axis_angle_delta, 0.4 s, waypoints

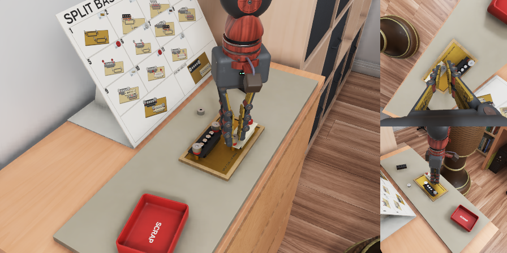R 598 208 847, -1 -1 -100, 86 50 -1, 15. Camera 481 785 1335, 26 -73 -63, -94 -34 0

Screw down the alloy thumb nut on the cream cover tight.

position: 0.0 0.1 0.0; rotation: 0.00 -0.01 -1.00 55.6; gripper: 0.9
